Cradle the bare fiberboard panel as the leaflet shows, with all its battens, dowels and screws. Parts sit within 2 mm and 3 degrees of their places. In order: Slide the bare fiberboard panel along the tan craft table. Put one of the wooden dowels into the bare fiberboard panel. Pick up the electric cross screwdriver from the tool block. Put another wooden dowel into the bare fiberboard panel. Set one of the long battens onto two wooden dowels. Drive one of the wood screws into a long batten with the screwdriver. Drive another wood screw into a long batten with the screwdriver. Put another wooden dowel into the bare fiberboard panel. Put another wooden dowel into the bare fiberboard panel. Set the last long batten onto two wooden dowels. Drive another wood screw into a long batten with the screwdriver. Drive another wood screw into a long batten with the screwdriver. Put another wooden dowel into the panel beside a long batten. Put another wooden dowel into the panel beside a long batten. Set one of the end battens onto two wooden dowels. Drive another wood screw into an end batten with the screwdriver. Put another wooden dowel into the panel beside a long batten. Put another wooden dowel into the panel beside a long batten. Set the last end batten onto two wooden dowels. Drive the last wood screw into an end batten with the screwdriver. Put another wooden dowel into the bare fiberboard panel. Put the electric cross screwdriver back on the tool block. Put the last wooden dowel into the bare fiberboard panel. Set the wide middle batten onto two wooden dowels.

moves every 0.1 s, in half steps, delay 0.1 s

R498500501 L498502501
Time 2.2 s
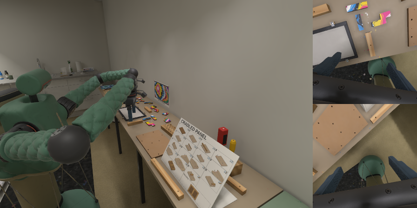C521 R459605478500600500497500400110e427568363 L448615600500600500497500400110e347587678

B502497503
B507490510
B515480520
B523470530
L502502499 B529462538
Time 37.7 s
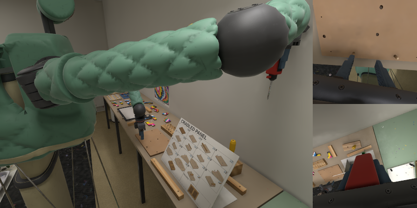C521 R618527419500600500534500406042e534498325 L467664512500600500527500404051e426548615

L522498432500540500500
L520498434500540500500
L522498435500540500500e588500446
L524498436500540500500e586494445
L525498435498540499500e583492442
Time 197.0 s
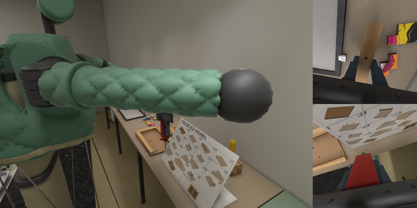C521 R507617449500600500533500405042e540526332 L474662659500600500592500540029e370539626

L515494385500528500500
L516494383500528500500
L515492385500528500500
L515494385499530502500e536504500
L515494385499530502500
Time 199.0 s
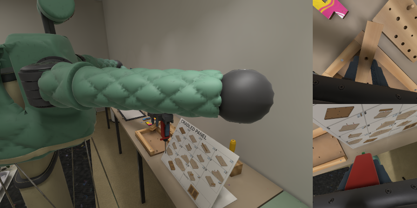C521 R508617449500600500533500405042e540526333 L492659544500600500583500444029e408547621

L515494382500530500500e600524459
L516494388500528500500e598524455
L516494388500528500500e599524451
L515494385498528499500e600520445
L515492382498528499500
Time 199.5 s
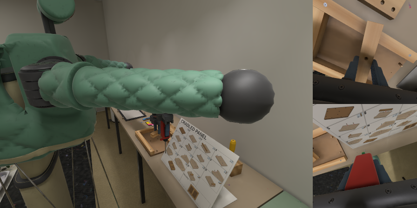C521 R508617449499600500533500405042e540526333 L497658516500600500565500424029e432552611

L514494391500528500500
L514496398500530500500e589516437
L511502416500524500500
L506514448
L501520474
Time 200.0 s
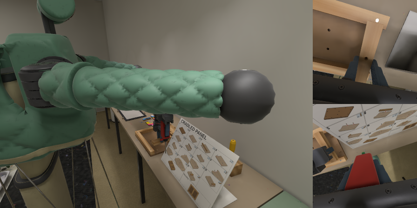C521 R508617449499600500533500405042e540526333 L501657489500600500545500411029e455556597

hold
L497500501
hold
hold
hold
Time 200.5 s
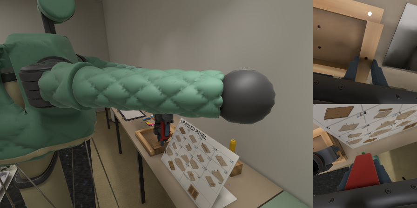C521 R508617449500600500533500405042e540526333 L501660486500600500544500410029e457559594

hold
L499498502
hold
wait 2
L500506500
L500516500
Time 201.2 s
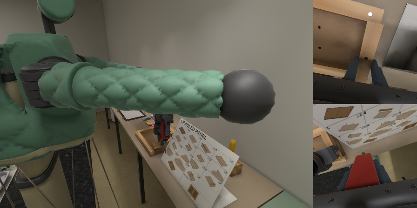C521 R508617449499600500533500405042e540526333 L502660486500600500544500410029e457559594

L500516500
L498510499
L498512499
L497516498
L497518501
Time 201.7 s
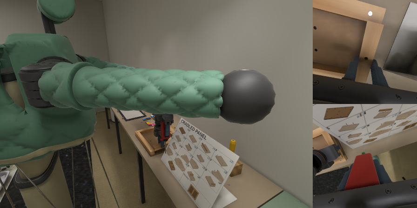C521 R508617449500600500533500405042e540526333 L502665486500600500544500410030e457561593

L497518501
L498510499
L497506501501500498500
hold
hold
L497502501
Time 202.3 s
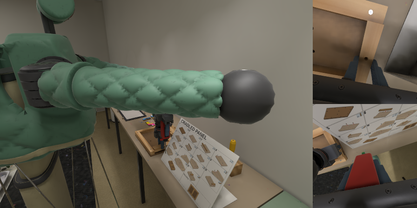C521 R508617449499600500533500405042e540526333 L502667486499600500544500410029e457563593

L497498501501500498510
L497498501501500498509
Le507494497
L498496499
hold
hold
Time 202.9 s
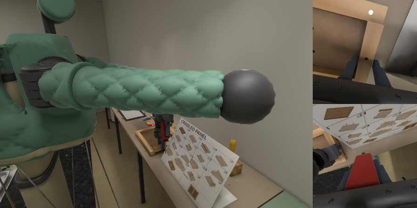C521 R508617449499600500533500405042e540526333 L502667486500600500544500410038e457562593

L499494502
L508482506
L516470508
L513474506
hold
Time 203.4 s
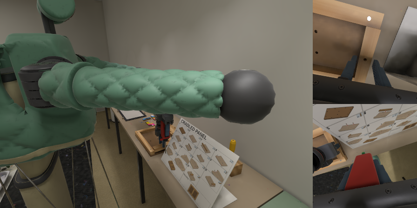C521 R508617449499600500533500405042e540526333 L504663487500600501544500410038e457560593

hold
L497498501500500500462
hold
hold
hold
hold
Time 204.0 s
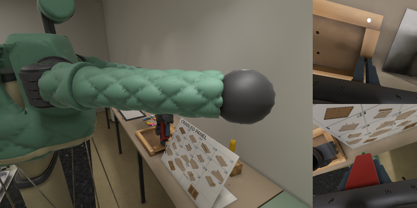C521 R508617449499600500533500405042e540526333 L504662487500600500544500410000e457559594

L498498499
L498500499
L497510501
L494520501
L494526501
L494534501
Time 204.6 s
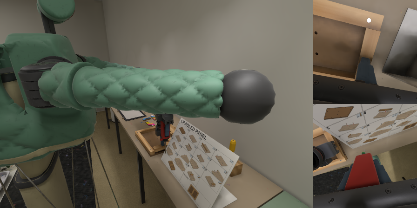C521 R508617449500600500533500405042e540526333 L505664488500600500544500410000e457560593

L492542502
L492548502e505522489
L492546502e505522489
hold
hold
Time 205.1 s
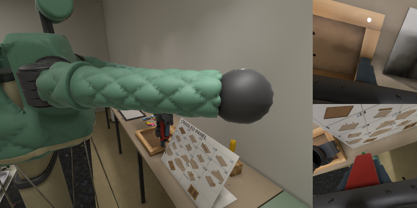C521 R507617449500600500533500405042e540526333 L505666487501600500544500410000e457561593

hold
L494514501
L501488503
L518480510
L536476517e508482498
L545488523e512480496
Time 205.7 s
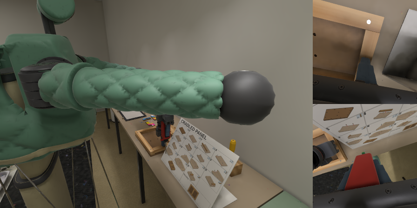C521 R508618449499600500532500405042e540526333 L506665488500600500544500410000e457561593

L546500521
L526518515
L507532507
L495540504
L495544504
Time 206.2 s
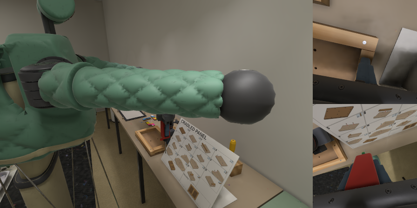C521 R508617449500600500533500405042e540526333 L515666493500600500544501410000e458559593

L493548503
hold
hold
L493546503
L493542503
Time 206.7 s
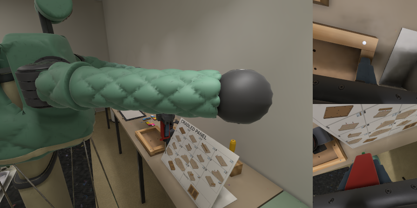C521 R507617448500600500533500405042e540526333 L515666493500600500544500410000e458560593

L496514502e503506495
L494488498e506490499
L478476490
L457472478
L427480465
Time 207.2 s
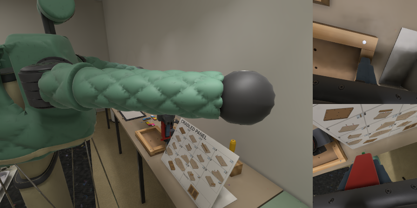C521 R508618449499600500532500405042e540526333 L514665492499600500544501410000e458559593

L408490457e497516498
L416502460e499520494
L443512471e503518492
L468524486
L485532497
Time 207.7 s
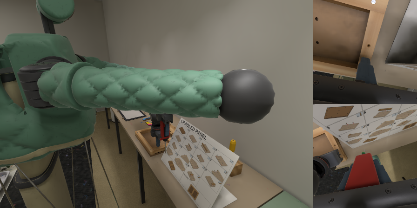C521 R507617449500600500533500405042e540526333 L496663483500600501544500410000e457562593

L493538503
L495540504
L495542504
hold
hold
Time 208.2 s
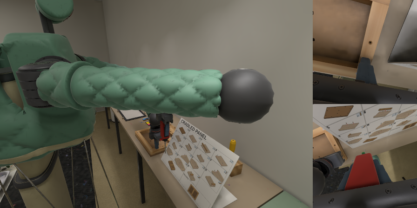C521 R507617448500600500533500405042e540526333 L494667483501600500544500410000e456564593

hold
L496512502
L501486503e504490501
L518476510e506482502
L539472517e508474503
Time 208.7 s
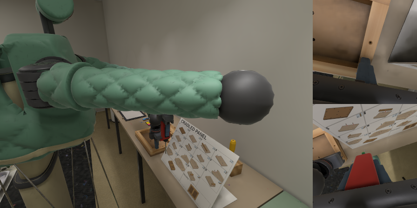C521 R508618449499600500532500405042e540526333 L495666483500600500544500410000e456564593

L564482531e509474501
L582492539e511478498
L576502537e512490493
L559510528e510500492
L530522516e508508491
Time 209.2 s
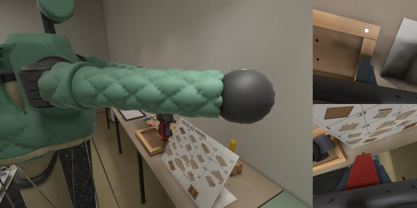C521 R507617449500600500533500405042e540526333 L511663491500600500544500410000e458558593

L507530507
L493536503
L491542503
L491544503
L491544503
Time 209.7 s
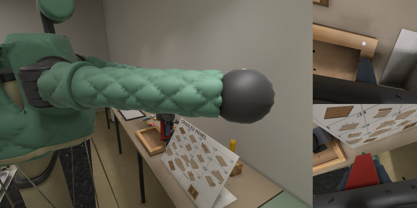C521 R507617448500600500533500405042e540526333 L515667493501600500544500410000e458560593

hold
hold
L491520503
L491496503
L491462503e499478509
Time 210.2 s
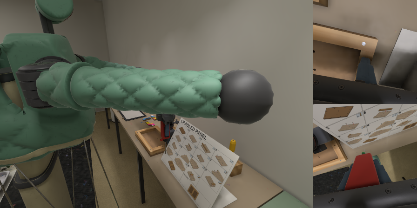C521 R508618449499600500533500405042e540526333 L515667493500600500544500410000e458560592

R492490504 L487432508e494462515
R486482524 L468440529e471466531
R479476549 L442474560e443478548
R475468580 L429500583e422488558
R474462603 L429506590e415488558
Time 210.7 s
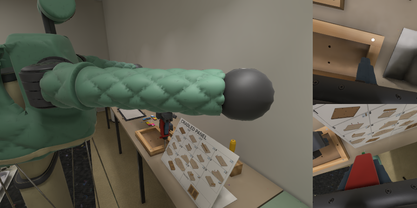C521 R506615453499600500533500405042e542525339 L509657499500600501544500410000e451553600

R477462615 L429510590e411492553
R481470613 L432508587e411488549
R489474613 L429508587e403484550
R494480609 L428506584e403486543
R503488610 L428504582e401484539
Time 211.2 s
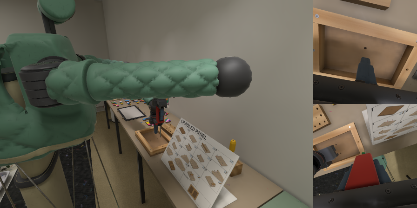C521 R501608481499600499533500405042e547522368 L492660522500600500544500410000e426549614

R507496611 L428506582e402482535
R516504615 L428506584e399480531
R521512611 L437508578e407486524
R530518609 L450516560e432494514
R532522606 L469522535e471502504
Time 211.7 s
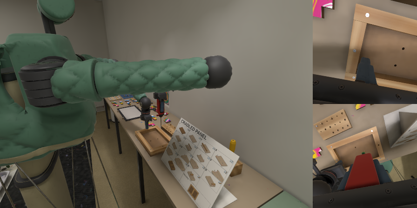C521 R504608511499600499533500405042e546524395 L474662543500600500544500410000e399544623

R535522606 L487520513e497504501
R534522603 L497516501
R533522605 L499514497
R533522605e464532599 L498512496
R532522606e458532605 L497510498
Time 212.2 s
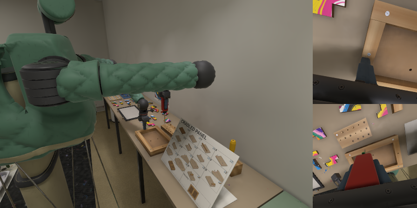C521 R512615539499600499533500405042e540531419 L470667548500600500544500410000e394545624

R532524609e450538609
R532524606e445540606
R534522600e442538600
R525528570e451536580
R515530542
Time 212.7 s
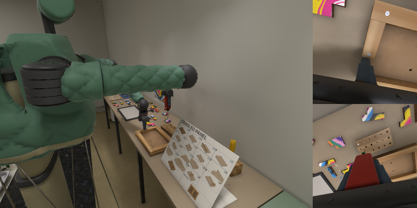C521 R520622567499600499533500405042e528538443 L470667548500600500544500410000e394545624

R508518513
R503506499
hold
hold
hold
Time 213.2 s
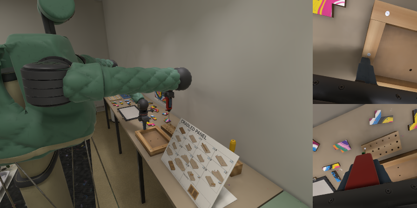C521 R522626573499600500533500405042e525541449 L470667548500600500544500410000e394545624

hold
R498494499
hold
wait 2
R498504496
R498516496
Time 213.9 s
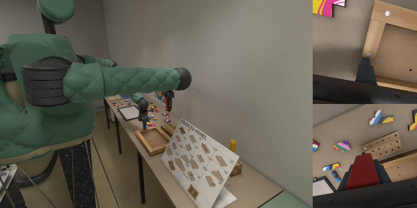C521 R522626573500600500533500405042e524541449 L470667548500600500544500410000e394545624

R497522498
R497520498
R498516496
R498512496
R499506497
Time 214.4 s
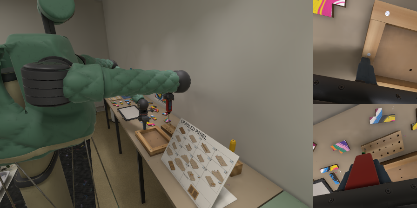C521 R522632573500600500533500405042e524545449 L470667548500600500544500410000e394545624

R498506496
hold
hold
R498504499
hold
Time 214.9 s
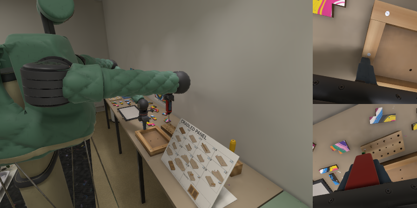C521 R522633573500600500533500405042e523546449 L470667548500600500544500410000e395545624

hold
hold
R498498496
R498490496
R499470497e494490513
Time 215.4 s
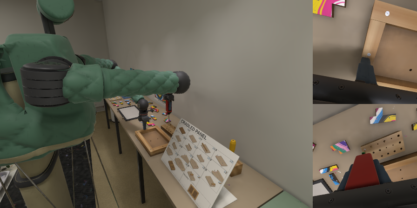C521 R522633573500600500533500405042e523546449 L470667548500600500544500410000e395545624

R498448499e496478509
R498438496e498476511
R498446496e496484509
R499464497e493492510
hold
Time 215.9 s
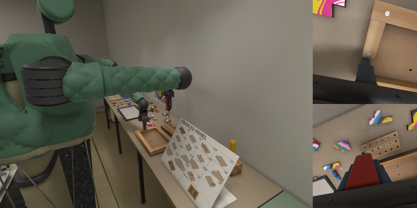C521 R522623573500600500532500405042e525540448 L470667548500600500544500410000e395545624

hold
hold
R496474485
R491458467
R486464435
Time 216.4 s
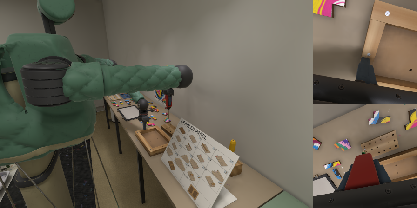C521 R521619571500600500533500405042e526538447 L470667548500600500544500410000e395545624

R480482404e539490428
R479494389e541492419
R478496386e538490415
R475496387e533498419
R475498387e530502416
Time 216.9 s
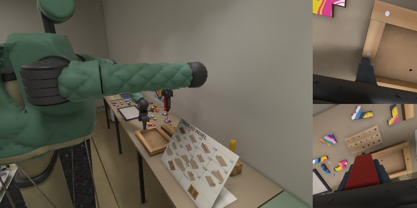C521 R517616547500600501533501405042e537532427 L470667548500600501544501410000e395545624

R476496389e526494419
R476498385e524494415
R475496387e520496417
R477494388e517500415
R477496388e515498411
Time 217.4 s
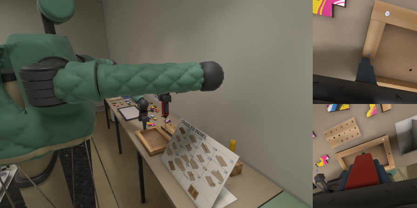C521 R511616519500600500533500405042e544530403 L470667548500600500544500410000e394545624

R477496388e511496413
R475498387e508496409
R476498392e505496414
R482508420
R488514446
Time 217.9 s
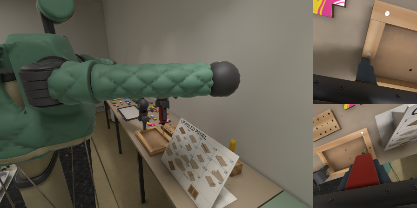C521 R506616492500600501533501405042e547527380 L470667548500600501544500410000e394545624

R494510477
hold
hold
hold
R498512496
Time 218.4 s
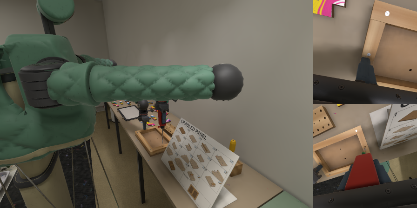C521 R505619488500600500532500405042e547529374 L470667548500600500544500410000e394546624

R498528496
R498532496
R499520497
R499508497
R498500499
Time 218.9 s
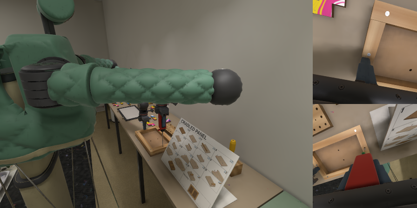C521 R505625488499600500533500405042e547533375 L470667548500600500544500410000e394546624

hold
hold
R498514496
R498532496e498524511
R498536496e498524511
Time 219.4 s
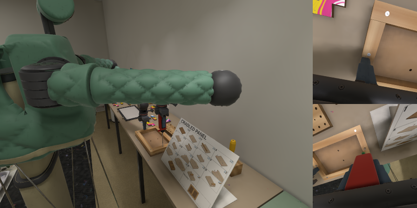C521 R505627488500600500533500405042e547534375 L470667548500600500544500410000e394546624

R499524497e498518511
R499516497e498518506
R498512499e499514504
R499514497e498514506
Re498512506
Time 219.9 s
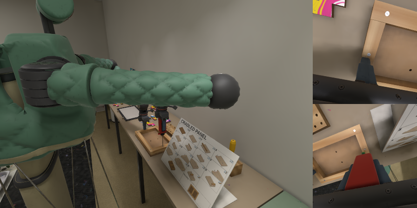C521 R505632488500600499533500406042e547537376 L470667548500600500544500410000e394545624

R498516496
R498516496
hold
R499518497
hold
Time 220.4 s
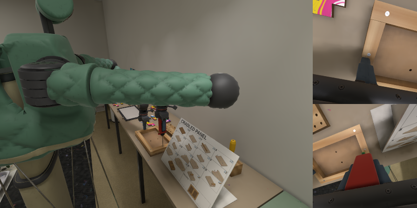C521 R505632488500600499533499406042e547536377 L470667548500600500544500410000e394545624

R498518496
R498518496
R498518496
hold
R498518496
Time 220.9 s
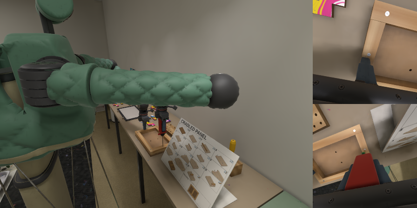C521 R505632488500600499533499406042e547537377 L470667548500600500544500410000e394545624

hold
hold
hold
hold
hold
